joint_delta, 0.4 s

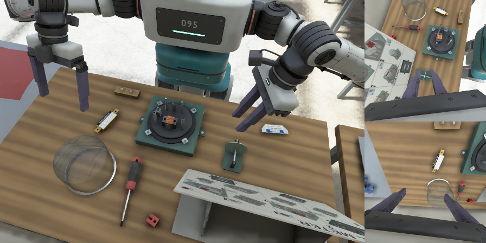R joints 93 67 -61 125 -92 106 65, 423 -301 1073, 38 -6 -92, 16 99 0, 128. L joints 90 58 -58 118 -70 100 -6, 384 192 1075, 9 -31 -95, -94 -33 2, 34. Torso joints 338. Base. Camera 747 111 1586, -53 -11 -84, -22 97 1

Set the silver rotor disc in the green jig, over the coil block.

R500499500500500501501500 L374568502486488440194500 B500500500
